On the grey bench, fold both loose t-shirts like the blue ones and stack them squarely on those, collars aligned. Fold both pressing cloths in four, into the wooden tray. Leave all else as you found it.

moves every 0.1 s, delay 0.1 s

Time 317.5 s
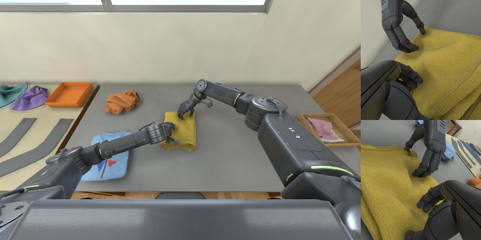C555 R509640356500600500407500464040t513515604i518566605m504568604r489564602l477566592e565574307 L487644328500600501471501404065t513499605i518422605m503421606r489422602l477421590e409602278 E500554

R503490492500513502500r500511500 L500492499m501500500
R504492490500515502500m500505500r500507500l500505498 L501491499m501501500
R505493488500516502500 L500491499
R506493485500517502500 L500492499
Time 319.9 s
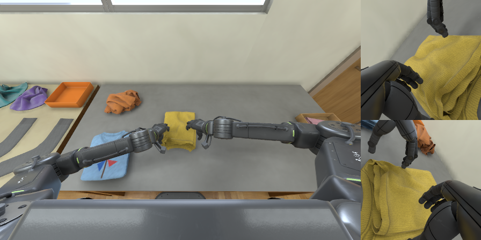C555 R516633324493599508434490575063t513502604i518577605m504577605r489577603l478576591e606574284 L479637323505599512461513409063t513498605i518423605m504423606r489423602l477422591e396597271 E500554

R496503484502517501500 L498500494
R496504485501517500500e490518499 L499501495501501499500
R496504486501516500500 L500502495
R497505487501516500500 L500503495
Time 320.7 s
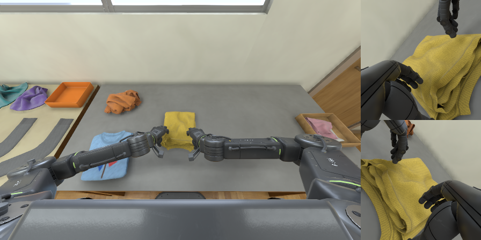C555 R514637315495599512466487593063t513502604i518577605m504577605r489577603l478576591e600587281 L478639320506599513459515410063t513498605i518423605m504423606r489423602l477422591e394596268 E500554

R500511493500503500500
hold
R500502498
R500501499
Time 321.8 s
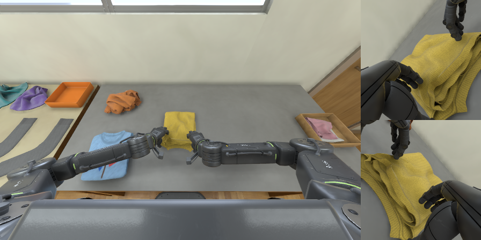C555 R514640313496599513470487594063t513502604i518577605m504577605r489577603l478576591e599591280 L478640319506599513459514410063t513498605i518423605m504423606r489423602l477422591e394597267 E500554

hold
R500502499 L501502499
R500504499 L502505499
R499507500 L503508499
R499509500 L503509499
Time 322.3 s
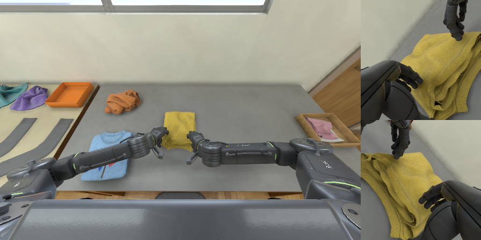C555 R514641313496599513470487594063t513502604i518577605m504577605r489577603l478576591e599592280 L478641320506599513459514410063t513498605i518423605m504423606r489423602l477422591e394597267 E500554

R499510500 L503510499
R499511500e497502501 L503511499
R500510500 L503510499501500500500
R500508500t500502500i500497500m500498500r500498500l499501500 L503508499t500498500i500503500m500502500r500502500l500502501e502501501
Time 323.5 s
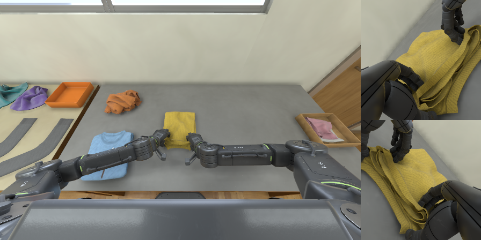C555 R513647315495599515470484594036t514519604i518566605m504570605r489569603l477570592e597593279 L480646321507598516459517410038t513482604i517433605m504430605r489432602l477431592e396600267 E500554

R499500502503500501500t500505499r500492500l500492500 L501500502503500499500t500494499i500508499m500508500r500508500l500508500
R499500502503500501500t499499501i500496500m500496500r500493499l500494500 L501500502503500499500t500500501i500504500r500507500l500507500
R499500502503500501500t499495502i500499500m500499500r500497500l500498500 L501500502503500499500t499506502i500500501m500502501r500503500l500503500
R499500502503501501500t499492502i500502500m500499500r500501500l500501500 L501500501503500499500t499509502i500497501r500499500l500499500
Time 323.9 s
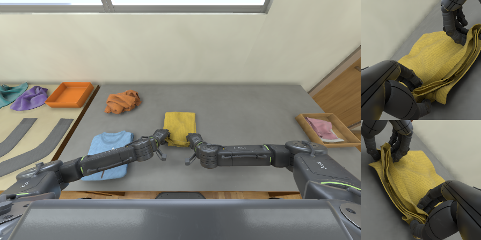C555 R513646316494598518470481593018t514529602i518557605m504561604r489559602l477561592e597594279 L481646322509598519460521411015t514470602i517444604m504439604r489441602l477440592e397600266 E500554

R499500502504501501500t499490502i500504501m500500501l500503500 L501500502504500498500t499512502i500495501m500499501r500497500l500497500
R499500502504500501500t499494501i500502501m500498501r500500499l501500500 L501500502504500498500t499508502i500497501m500502501r500500499l500499500
R500500502504500501500t500496501m500497501r500499500l500499500 L501500502505500498500t500504501r500501500
R500501502505500501500t500499501i500498500r500497500l500497500 L502500502505500498500t500498500i500502500m500503500r500503500l500502500
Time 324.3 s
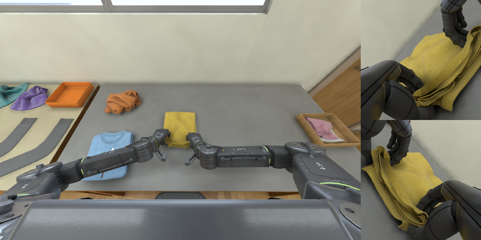C554 R512646317493597522471477593026t513521604i518560605m504560605r489560602l477562592e597595278 L481646323511597523460526412028t513480604i517440605m504440605r489440602l477438592e397601265 E500554

R500501502505500502500t500503500i500497500m500499500r500494500l500494500 L502501502506500498500t500495499i500503499r500506500l500506500
R499502502506500502500t501513497i500493498m500497498l500494500 L501501502506500497500t501487497i500507498m500503499r500506500l500507500
R499502502507500502500t502520494i500489497m500495498r500495500l500495500 L501501502507500497500t502480494i500510497m500505498
R499501502508500503500t502520493i500489497m500494498 L501501501508500496500t502481493i500510497m500505498
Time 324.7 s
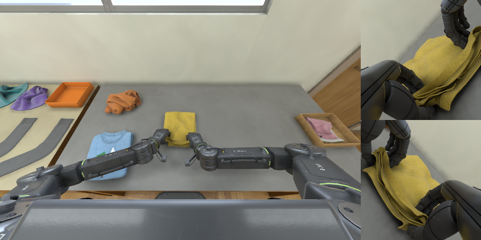C554 R512646318492596527471472592020t513525604i518556605m504558605r489555602l477557592e597595278 L482646324513595529461531414020t513476604i517444605m504443605r489445602l477443592e397602263 E500554

R500500502509500503500r500498500l500498500 L501500500509500496500t501486495r500502500l500502500
R500501501509500503500i499493498m500496499r500498500l500498500 L501500500510500496500i500507498m500504499r500502500l500502500
R500501500508500503500t500510496i499492498r500497500l500497500 L501501501509500496500i500508498r500502500
R500501500507500502500m500496500 L501501500507500497500t501489496m500504499r500502500l500502500
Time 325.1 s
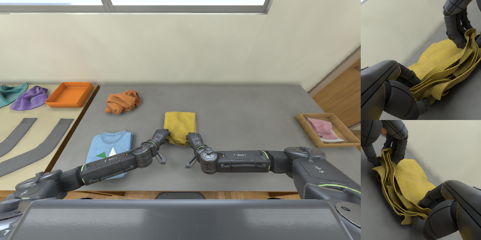C554 R512647319489593536472463589004t515536601i518551604m504553604r489552602l477554592e597597275 L482646325517591537462541417006t514465601i518448604m504446604r489448602l477446592e397604259 E500554

Ri500491498r500497500l500498500 Li499509498m500504499r500502500
R500500500503500501500t501511495m500495499l500498500 Lm500505499r500502500l500502500
R500500500t501512495i500490497r500497500l500498500 Lt501488495i499510497r500502500
R500500500502500501500 L500500500i500511497m500505499r500502500l500502500
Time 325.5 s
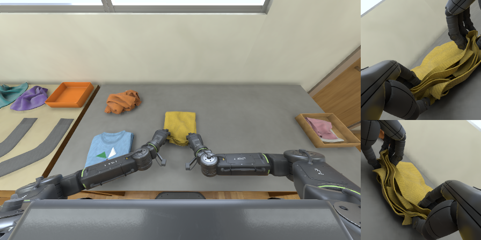C554 R512647320487590542473456586003t514536601i518551605m504551604r489550603l477550592e597599274 L482646325519588543463547420005t514465601i517448605m504447604r489450602l477449592e397605257 E500554

Rm500496499l500499500 Lm500505499r500502500
Rt500513495i499490497m500495499r500498499l500499500 Lt501487495m500506498r500502500
R500500499500500500500 Li499511496l500501500
Rt501514494i499489496m500495498r500497499l500499500 Lt501486494r500502500l500501500
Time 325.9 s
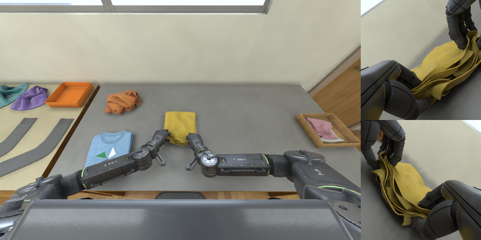C554 R512646320486589543473455585002t514536602i517551605m503551605r489548602l477549592e597599273 L482646325519588543464547420005t514466602i517449605m503448605r489452603l477451592e397605257 E500554

Rt501515494i500488496m500495498l500498500 Lm500506498
Ll500501500
hold
Rm501494498r501497500 Lt501485494i500512496
Rt501515493
Rl500499500 Lr500501499
R500499500i499487496 L500499500m501507498r500502499l500501500
R500496500 L500496500
R501492500t500516493i499487495m500494497e502495505 L500492500i500513496
R501489500i499487495r500497499 L501490500499500500500t501484493m500507497
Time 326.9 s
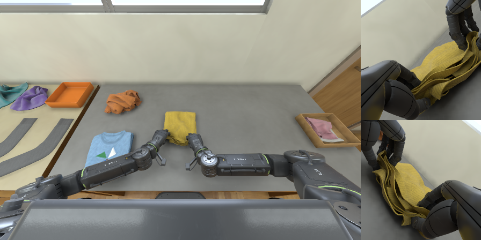C554 R512646320486589543473455585002t515536603i518550606m504550605r490546603l476546592e598598274 L482646325519588543463547420004t514466602i517449605m504449606r489454602l476453592e397605257 E500554

R501487500 L501488500499500501500l500501500
R501485501m500493497 L501486500r500501500
R501484501499500500500 L500485501499500501500i499513495
R501482502l500499500 L500483502
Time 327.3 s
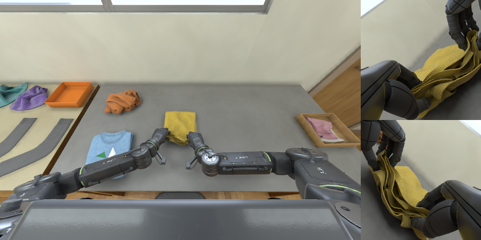C555 R512642320486590542473455585002t515536603i518550606m504550605r489545603l476546592e598597275 L482642325519589542463546419004t514466603i518449606m503449606r489454602l476453592e396604258 E500554

R501481502499500499500 L501482503498500501500e497491512
R501480503499499499500 L501482503498500501500
R501480504498499499500 L501481503497500501500
R501479505496499499500 L501481503496500501500
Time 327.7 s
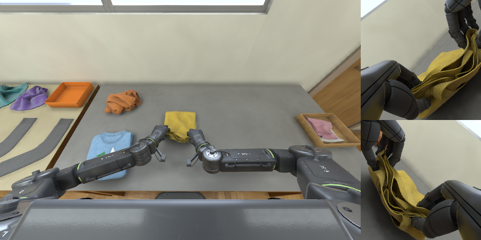C555 R512636321487590541473457586001t515536603i518550606m503550605r489545603l476545592e599594276 L482637326518590540463544418004t514466603i518449605m503449606r489455602l476454592e396602262 E500554

R501478506495499498500 L502479504496500502500
R501477508495499498500 L502479506495500502500
R501477509495499498500e502482514 L502478507495500502500
R501477510495499498500 L502478508495500502500
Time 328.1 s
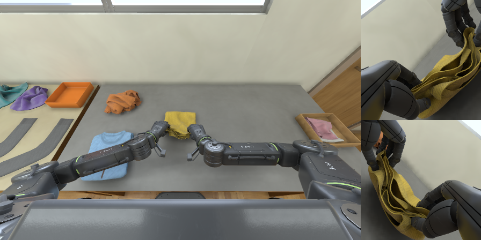C555 R513630323488592537471461588001t515536603i518550606m503549605r489545603l476545592e600590279 L483631328516592536462540416004t514466603i518449605m503449605r489455602l476454592e395599266 E500554

R501476511495498498500t501517492i499487495 L502478509495500502500
R501476512495498498500 L502478510495500502500
R501475513495498498500 L502477511495499503500
R501475513495499498500 L502477511495499503500
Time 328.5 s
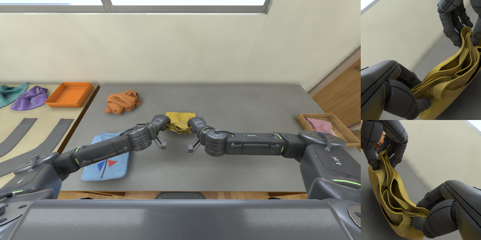C555 R513621327490595530469468589001t515536603i519550606m503549605r489544602l476545592e601583284 L483623331514594530461533414004t514466603i518449605m503449605r489455602l476454592e397595274 E500554

R501476513494499498500 L502477511495499503500
R501476513494499498500 L502478511495500502500r500501500
R501476514494499498500 L502477511494500502500e506486522
R501477514495499498500e498479512 L502477511494500502500e507485522
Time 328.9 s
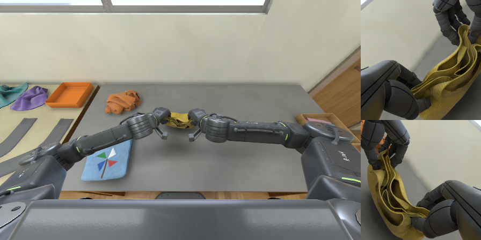C555 R513615331491597525467474591001t515536603i519550606m503549605r489544602l476545592e601579287 L484617335511596525461527412004t514466603i518449605m503449605r489455602l476454592e399593279 E500554

R501477515495499498500 L502478511494499503500e507482523
R501478515495499498500 L501479512494499503500e506478523
R501478516495499498500 L501479513495499503500e504473524
R501479516495499498500 L501480513495499502500t501483492e503470523
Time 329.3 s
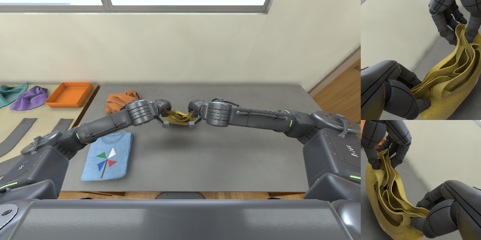C555 R514607336493598518465480592001t515535603i519550606m503549605r489544602l476545592e600572291 L484610338508598518461520410004t514466603i518450605m503449605r489456602l476454592e401587286 E500554

R501479515495499498500e495481510 L501480513495500502500e503469521
R501480514495500498500e496476510 L501480511495500502500e503469519
R501480512495500498500e496471510 L501480510495500502500e504470517
R501480510495500498500e496469509 L501481508495499502500e504473515
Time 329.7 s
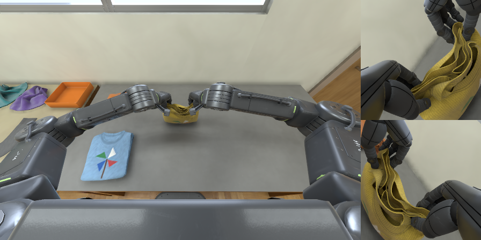C555 R514601341495599512464487592001t515535603i519550606m503549605r489544602l476545592e598565294 L485604343505599512461513409004t514466603i518450605m503450605r489456602l476454592e402577293 E500554

R501480508496500498500e496470507 L500481506496499502500e504476512
R500481506497500499500e496473506 L500482503496500502500e504479510
R500482504497500499500e497477504 L500482502497500501500e503481508
R500483503e497480503 L501484501e501482506
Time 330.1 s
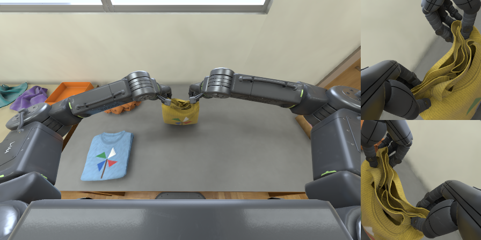C555 R515594344497600507464493593001t515535603i519550606m503549605r489544602l476545592e597554297 L485597345502600507462507408004t514466603i518450605m503450605r489456602l476454592e403567298 E500554

R500483502498500499500e497481503 L501485501498500501500e502482506
R500484501e497482502 L500486500e502482505
R500485501499500499500e497483502 L500487500e501484504
R500487501499500499500e498484501 L500488500499500500500e501486503
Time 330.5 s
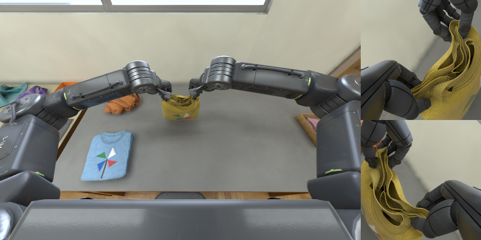C555 R515589345498600505464495593001t515535603i519550606m503549605r489544602l476545592e597547298 L485592346501600504461505408004t514466603i518450605m503450605r489456602l476454592e404561299 E500554

R500490500e498488501 L500490500499500500500e499487502
Re499493500 Le502492502
hold
hold
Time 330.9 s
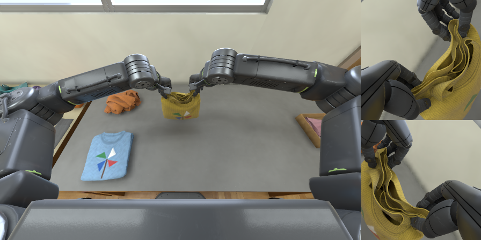C555 R515586346499600504464496593001t515535603i519550606m503549605r489544602l476545592e596544298 L485590346501600503461504408004t514466603i518450605m503450605r489456602l476454592e404558300 E500554

hold
hold
hold
hold
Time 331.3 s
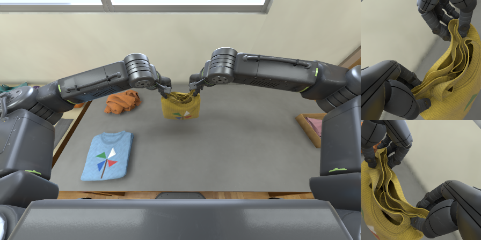C555 R515586346499600504464496593001t515535603i519550606m503549605r489544602l476545592e596544298 L485589346501600503461503408004t514466603i518450605m503450605r489456602l476454592e404558300 E500554

hold
hold
hold
hold
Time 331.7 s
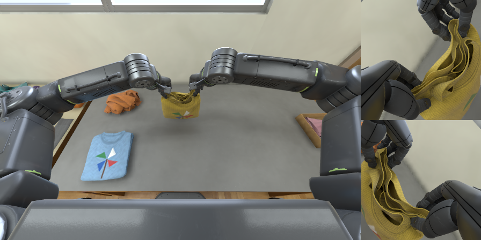C555 R515586346499600504464496593001t515535603i519550606m503549605r489544602l476545592e596544298 L485589346501600503461504408004t514466603i518450605m503450605r489456602l476454592e404558300 E500554

E503500
E518499
E544498
E575497
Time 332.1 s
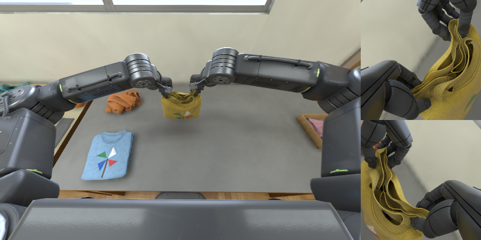C555 R517586345499600504465496594001t515535603i519550606m503549605r489544602l476545592e597544296 L487590346501600503460504408004t514466603i518450605m503450605r489456602l476454592e405558301 E501554

E606497
E632496
E650495
E660495
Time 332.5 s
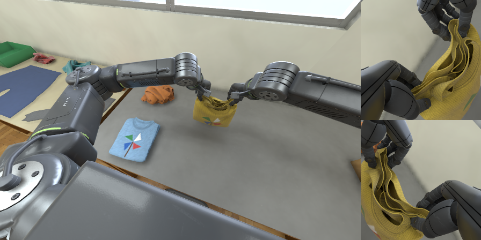C554 R558586330500600504503496600001t515535603i519550606m503549605r489544602l476545592e614544254 L531590342502600503428504431004t514466603i518450605m503450605r489456602l476454592e438558331 E523554

L499499499 E660495
E652495
E634495
E609496
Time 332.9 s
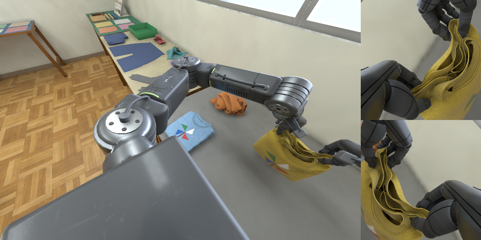C552 R607587270503600503565496576001t515535603i519550606m503549605r489544602l476545592e603545176 L593590297504600500400504491004t514466603i518450605m503450605r489456602l476454592e514559347 E562552

E577498
hold
hold
hold
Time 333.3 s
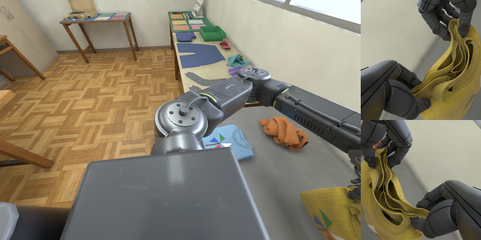C552 R614587226503600502589496545001t515535603i519550606m503549605r489544602l476545592e574545140 L611590256503600499405504530004t514466603i518450605m503450605r489456602l476454592e558559332 E585552

hold
hold
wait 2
E497500
E482500
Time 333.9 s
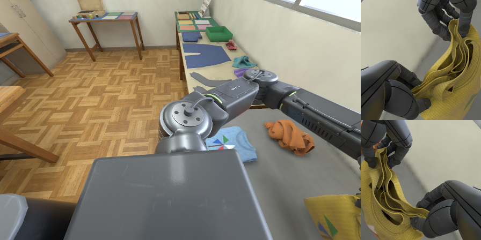C552 R614587223503600501590496543001t515535603i519550606m503549605r489544602l476545592e572545139 L612590253503600499405504532004t514466603i518450605m503450605r489456602l476454592e560559331 E586552

E457501
E425502
E394503
E368504
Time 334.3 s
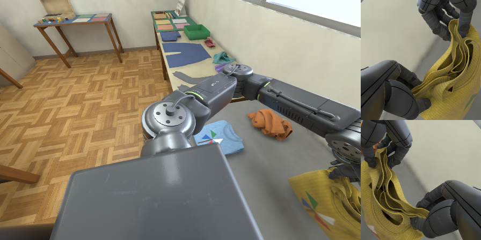C552 R612587253503600502576496565001t515535603i519550606m503549605r489544602l476545592e593545161 L602590282504600500400504506004t514466603i518450605m503450605r489456602l476454592e532559343 E571552

E350505
E340505
E340505
E348505
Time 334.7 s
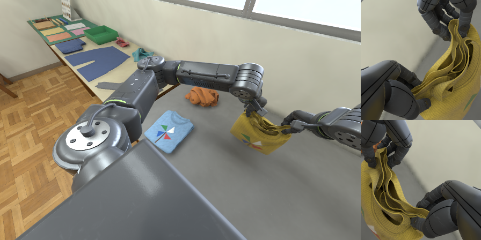C553 R575586318501600504521496598001t515535603i519550606m503549605r489544602l476545592e616545233 L550590334503600502417504444004t514466603i518450605m503450605r489456602l476454592e456559340 E533553

E366505
E391504
E423503
hold
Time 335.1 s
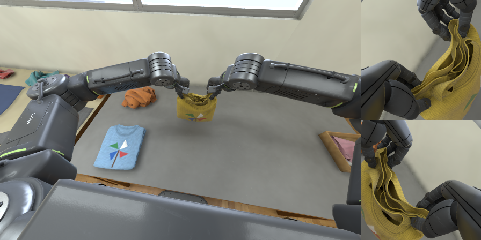C554 R527586343499600504474496596001t515535603i519550606m503549605r489544602l476545592e603544287 L497590347502600503452504412004t514466603i518450605m503450605r489456602l476454592e411558309 E506554

hold
hold
hold
hold
hold
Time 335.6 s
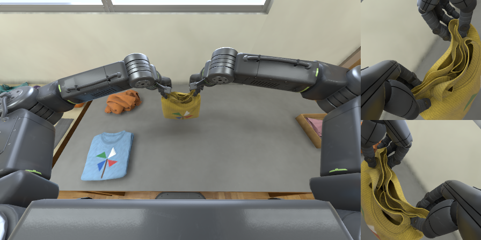C555 R515586346499600504464496593001t515535603i519550606m503549605r489544602l476545592e596544298 L485589346501600503461504408004t514466603i518450605m503450605r489456602l476454592e404558300 E500554

hold
B499501500
B496506501
B491514503
B484522505
B478530506
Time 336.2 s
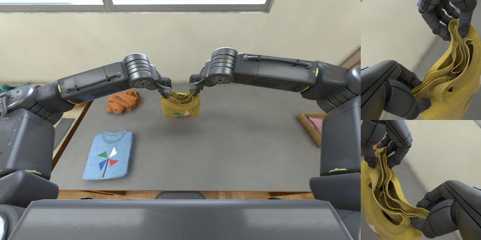C555 R514586345498600503464496593001t515535603i519550606m503549605r489544602l476545592e593544296 L485590345501600503461503408004t514466603i518450605m503450605r489456602l476454592e400558297 E500554

B473538507
B469545508
B465549510
B462553511
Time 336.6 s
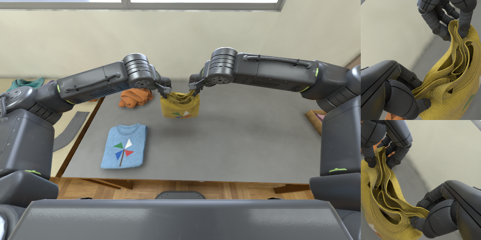C555 R515586345499600504464496593001t515535603i519550606m503549605r489544602l476545592e593544296 L485589346501600503461504408004t514466603i518450605m503450605r489456602l476454592e400558297 E500554

B460555511
B459556510
B460556511
B462554511
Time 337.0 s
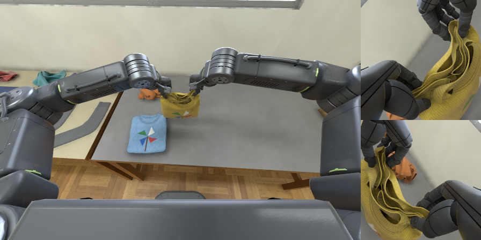C555 R515586345499600504464496593001t515535603i519550606m503549605r489544602l476545592e596544297 L485589346501600503461504408004t513466603i518450605m503450605r489456602l476454592e404558300 E500554

Rt500517492 B464550510
B467546509
B471540508
B476533506
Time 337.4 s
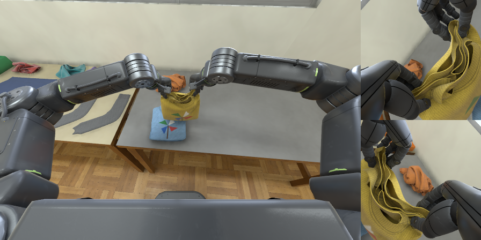C555 R515586346499600504464496593001t515535603i519550606m503549605r489544602l476545592e595544297 L485589346502600503461504408004t513466603i518450605m503450605r489456602l476454592e402558298 E500554

B482526505
B488518503
B494509502
hold
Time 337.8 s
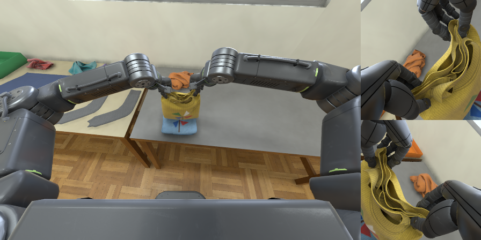C554 R515586346499600504464496593001t515535603i519550606m503549605r489544602l476545592e597544298 L486589346502600503461504408004t513466603i518450605m503450605r489456602l476454592e405558301 E500554

hold
hold
hold
hold
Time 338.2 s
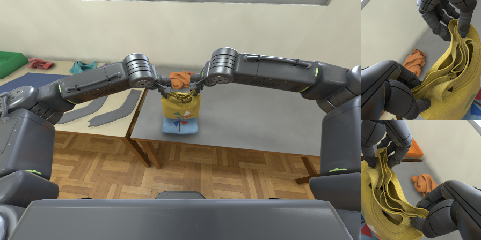C555 R515586346499600503464496593001t515535603i519550606m503549605r489544602l476545592e596544297 L485590346501600503461503408004t513466603i518450605m503450605r489456602l476454592e403558299 E500554

hold
hold
hold
hold
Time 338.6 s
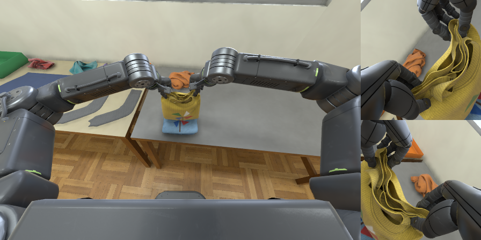C555 R515586346499600504464496593001t515535603i519550606m503549605r489544602l476545592e596544298 L485589346501600503461504408004t513466603i518450605m503450605r489456602l476454592e404558300 E500554

hold
hold
hold
hold
